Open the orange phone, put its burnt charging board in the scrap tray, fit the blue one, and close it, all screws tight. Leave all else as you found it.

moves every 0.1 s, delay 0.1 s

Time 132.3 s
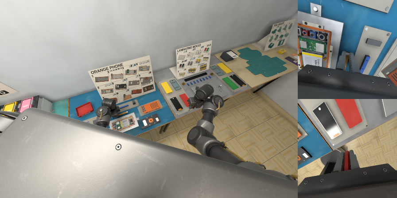C559 R582679334500600500599500511016e563631269 L431711331500600500462500592011e436644255

L500500499
hold
L500500499500500500510
L500500500
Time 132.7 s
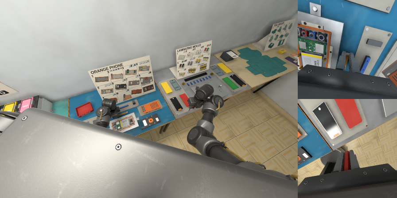C559 R582679334500600500599500511016e563631269 L431711331500600500462500592011e436644255

hold
hold
L500498500
L500492500
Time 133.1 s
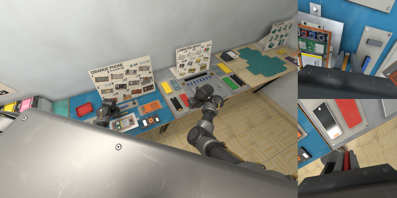C559 R582679334500600500599500511016e563631269 L431711331500600500462500592021e436644255

L501484500
L503479498
L507480496
L515487491
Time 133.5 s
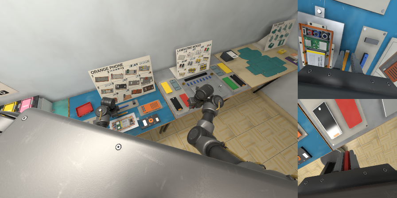C559 R582679334500600500599500511016e563631269 L431705331500600500462500592021e439644254

L523495486500500500503
L533499481
L540500477
L542500475
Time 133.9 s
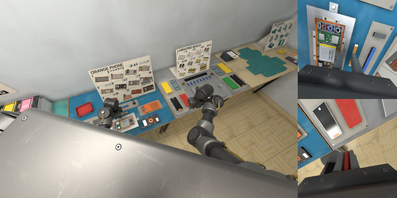C559 R582679334500600500599500511016e563631269 L440702325500600500462500592024e441644248

L541500476
L535500480
L527501484
L517506491
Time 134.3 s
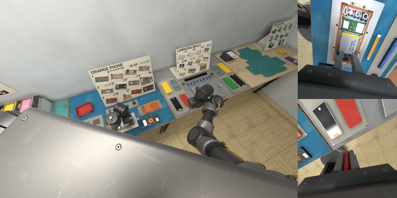C559 R582679335500600500599500511016e562631269 L457702316499600500462499592024e437644241

L509511495
L503512498
L501509499
L500505500
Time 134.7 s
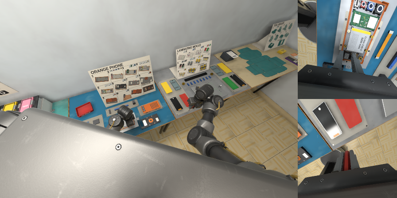C559 R582679334500600500599500511016e563631269 L462706313500600500462500592024e435644241

hold
hold
hold
L500500500500500500475
hold
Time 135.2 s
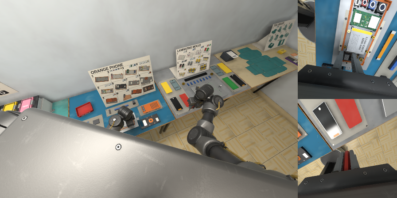C559 R582679334500600500599500511016e563631269 L462707313500600500462500592024e434644241

hold
hold
hold
hold
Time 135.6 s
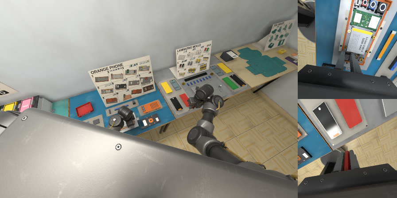C559 R582679335500600500599500511016e563631269 L462707313500600500462500592017e434644241

L500497500
L500493501
L499489502
L499488506
L498492514
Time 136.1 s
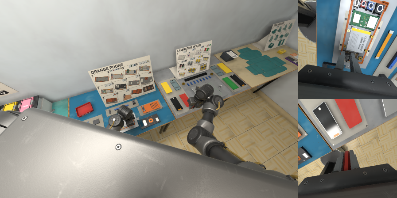C559 R582679334500600500599500511016e563631269 L462704313500600500462500592017e436644241

L497497523
L495499535
L495499543
L494499544
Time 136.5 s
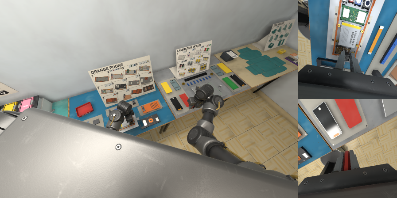C559 R582679335500600500599500511016e563631269 L461702323500600500462500592017e439644249

L494501540
L495506532
L496511523
L498516511
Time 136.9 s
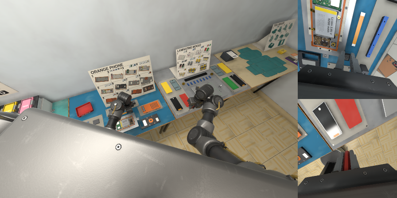C559 R582679334500600500599500511016e563631269 L458703339500600500462500592017e441644264

L500519504500501500500
L501516500
L500510500
L500505499
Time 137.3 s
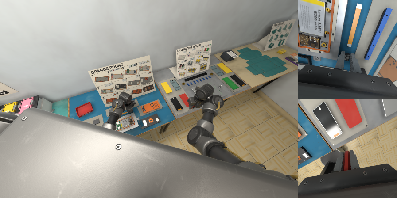C559 R582679334500600500599500511016e563631269 L458710342500600500462500593017e439643269

hold
hold
hold
L500500500500500500510
L500500500500500500507
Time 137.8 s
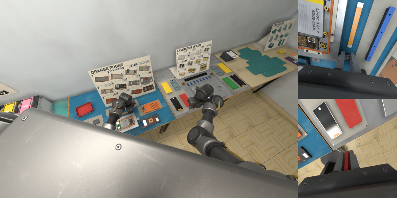C559 R582679335500600500599500511016e563631269 L458712342500600500462500593017e439643269

hold
hold
L499498500
L499492500
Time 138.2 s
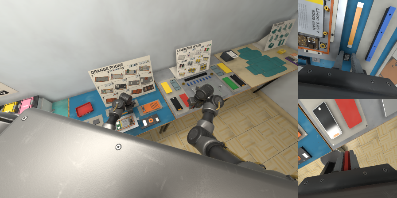C559 R582679334500600500599500511016e563631269 L458712342500600500462500593024e439643269

L500485499
L501480497
L502479493
L504486485
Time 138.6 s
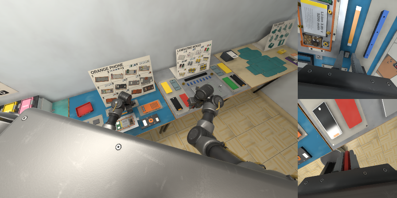C559 R582679334500600500599500511016e563631269 L458706342500600500462500593024e440643267

L507494476500500500496
L509499467
L510500462
L509500465500500500497
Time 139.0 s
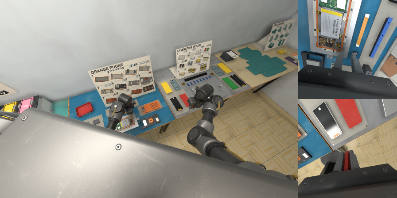C559 R582679334500600500599500511016e563631269 L460702332500600500462500593020e441644258

L508501472
L504506482
L502511491
L500512496
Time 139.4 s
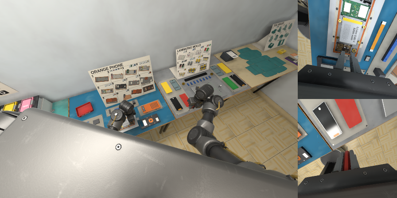C559 R582679335500600500599500511016e563631269 L464703321500600501462499593017e438644248

L500510499
hold
hold
hold
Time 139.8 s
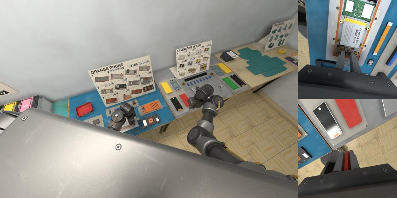C559 R582679334500600500599500511016e563631269 L464707319500600500462500593017e437644248

L500500500500500500496
hold
hold
L501500500500500500497
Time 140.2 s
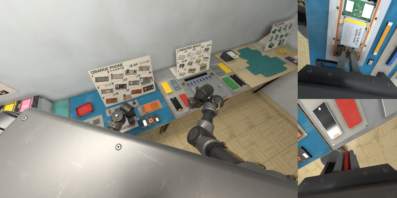C559 R582679334500600500599500511016e563631269 L464707319500600500462500593013e437644248

hold
L500500500500500500497
hold
hold
hold
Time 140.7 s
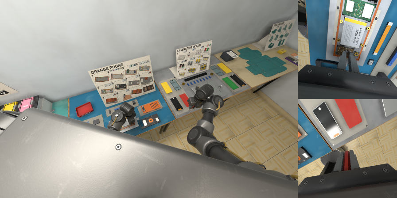C559 R582679334500600500599500511016e563631269 L464707319500600500462500593009e437644248

hold
L500496500
L500491500
L500484500
L498480500
L491483499500499500500
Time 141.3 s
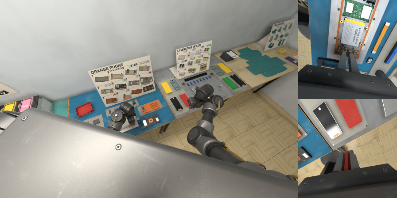C559 R582679334500600500599500511016e563631269 L464703319500600500462500593009e438644247

L483489499
L471495499500498500500
L460498499
L452500499500498500500
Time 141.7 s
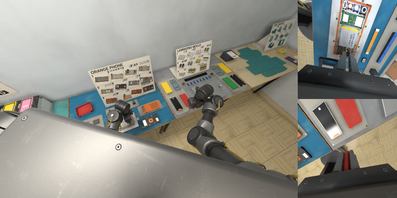C559 R582679335500600500599500511016e562631269 L457698319500600500461500592009e441644244

L447500499500497501500
L446500498500497501500
L446500499500497501500
L446500499500497500500
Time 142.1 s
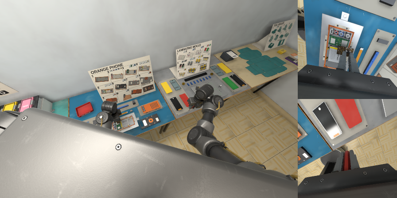C559 R582679335500600500599500511016e563631269 L435698319500600500457500590009e444644242

L444499500500497501500
L445499499500497501500
L445500499500497501500
L446500499500497501500
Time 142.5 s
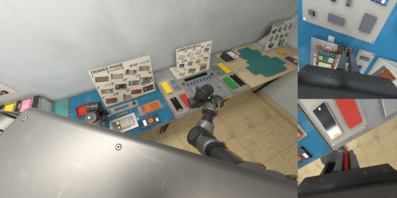C559 R582679334500600500599500511016e563631269 L412698318500600500454500589009e446644248

L445499500500497501500
L445499502
L446500506500498500500
L449500516500497501500
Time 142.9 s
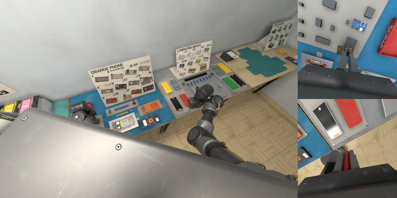C559 R582679335500600500599500511016e563631269 L390698318500600500450500587009e439644258

L455500527
L465499538
L474499545500499500500
L481500545
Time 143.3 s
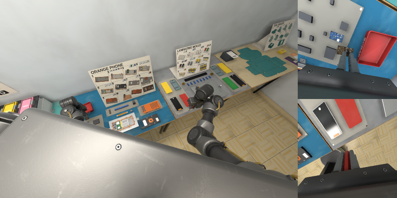C559 R582679335500600500599500511016e563631269 L371698328500600500448500585009e423641271

L485500542
L490499531
L494499521
L497499510
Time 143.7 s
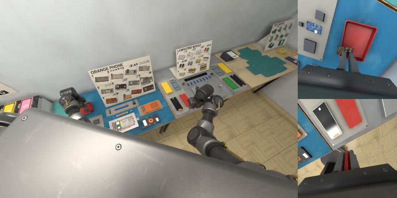C559 R582679334500600500599500511016e563631269 L364699345500600499447501585009e411635284

hold
L501499501
L501500501
hold
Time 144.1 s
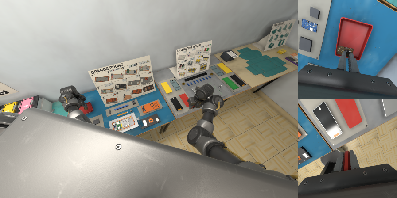C559 R582679335500600500599500511016e563631269 L364698348500600500447500585009e409634286

hold
L499500499
hold
hold
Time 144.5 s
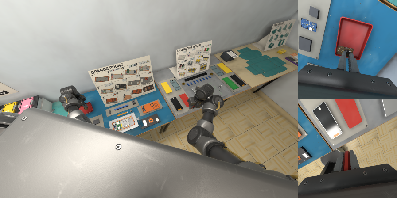C559 R582679334500600500599500511016e563631269 L363699348500600500447500585009e409633286

hold
L499508499
L498517499
L496522498
L496523498
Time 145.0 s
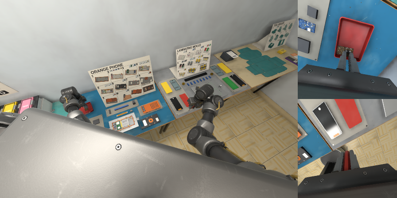C559 R582679334500600500599500511016e563631269 L363702347500600500447500585009e408633286

L498518499
R500500500 L499511500
L500504500
L501501500
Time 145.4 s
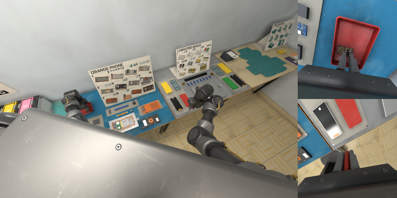C559 R582679334500600500599500511016e563631269 L362710347500600500447500585009e405631287

hold
hold
L500500500500500500508
hold
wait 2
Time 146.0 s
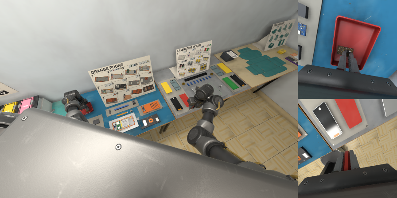C559 R582679335500600500599500511016e563631269 L362710347500600500447500585009e405631287

hold
hold
L500498500
L500492500
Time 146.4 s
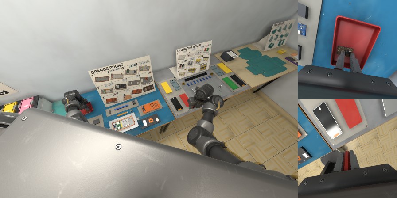C559 R582679335500600500599500511016e563631269 L362710347500600500447500585017e405631287

L500484499
L501477499
L501474497
L502481491500501500500
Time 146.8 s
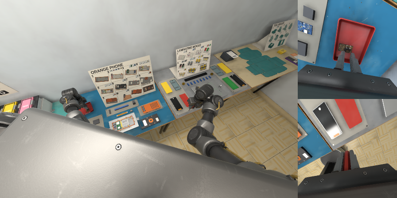C559 R582679335500600500599500511016e563631269 L362702347500600500447500585017e407633286

L505491482500502500500
L508500472500503500500
L511504464500504500503
L513507457499505500500
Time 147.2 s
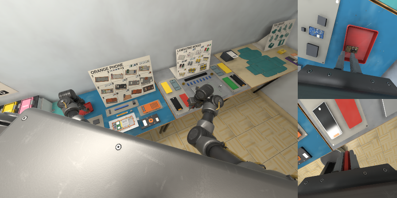C559 R582679334500600500599500511016e563631269 L364699338500600501450499587017e412637280

L514507454499505500500
L513507457500505500500
L511506463500504500500
L508505473500503500500
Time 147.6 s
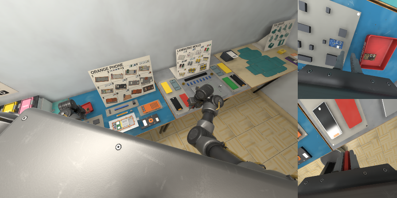C559 R582679335500600500599500511016e563631269 L370702320500600501457499590020e423642268

L505503482499502500500
L503501491
hold
hold
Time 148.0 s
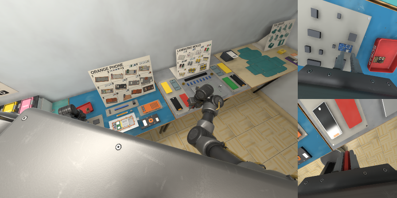C559 R582679335500600500599500511016e563631269 L372703314500600500459500591020e428643262

hold
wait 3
L500506500
L500512500
L500514500
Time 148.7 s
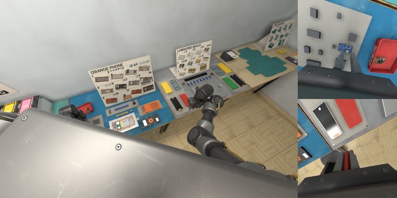C559 R582679335500600500599500511016e563631269 L372705314500600500459500591020e427643262

L501512500
L501510500
L500507500
hold
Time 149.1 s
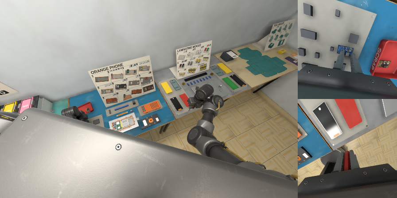C559 R582679335500600500599500511016e563631269 L372710314500600500459500591020e425643260

hold
L500500500501500500496
hold
hold
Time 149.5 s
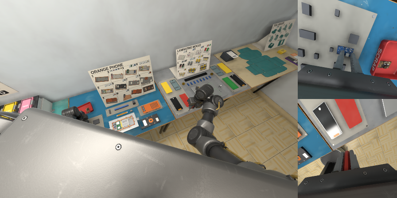C559 R582679335500600500599500511016e563631269 L372710314500600500459500591020e425643260

hold
L500500500500500500496
hold
L500500500500500500497
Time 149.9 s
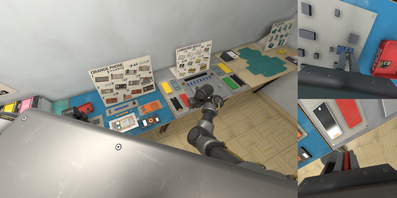C559 R582679335500600500599500511016e563631269 L372710314500600500459499591012e425643260

hold
L500500500500500500497
hold
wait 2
L500491500
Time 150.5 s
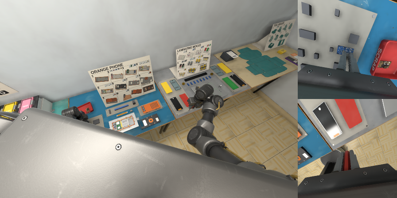C559 R582679335500600500599500511016e563631269 L372710314500600500459500591009e425643260

L500481500
L502475500
L505476500
L514483500
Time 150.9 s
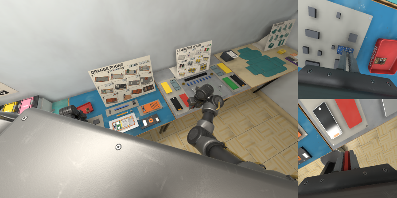C559 R582679335500600500599500511016e563631269 L372704314500600501459499591009e428644262

L525492501
L538499502499501499500
L548500503e525502480
L553500503500501500500e524501475
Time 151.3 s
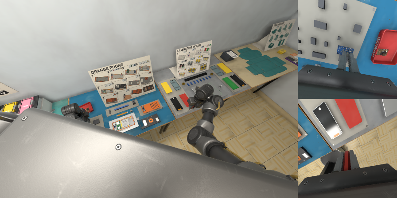C559 R582679335500600500599500511016e563631269 L382699314500600500459500591009e436644261

L555500503
L555500503
L555501503
L555501503
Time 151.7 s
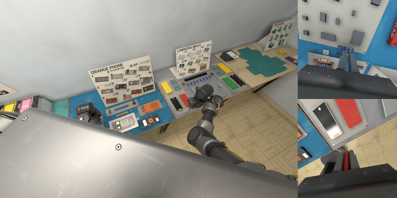C559 R581679335500600500599500511016e563631269 L405699316499600500460500592009e445644250

L555500503500501499500
L555500503
L555500504
L555501504
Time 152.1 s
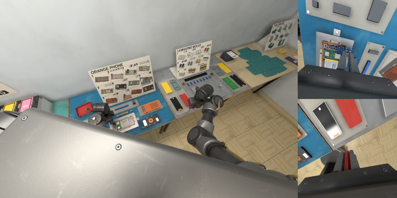C559 R582679335500600500599500511016e563631269 L428699317500600500461500592009e445644242

L554501504
L552501503500501499500
L548501503
L539502503
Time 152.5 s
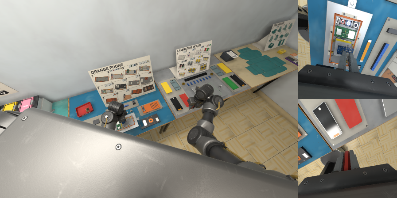C559 R582679335500600500599500511016e563631269 L451699318500600500461500592009e441644242

L528504502
L515509502
L505513501
L501510500500501500500
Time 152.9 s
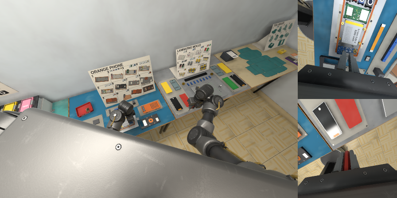C559 R581679335500600500599500511016e562631269 L464701319500600500461500592009e439644246

hold
hold
R501500499
hold
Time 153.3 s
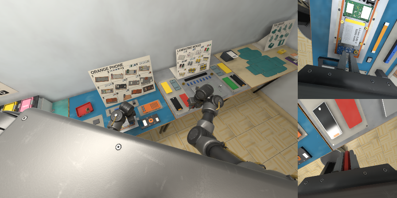C559 R582679335500600500599500511016e563631269 L464704319500600500462500593009e438644247

R500500500 L499500500
hold
hold
hold
L500504500
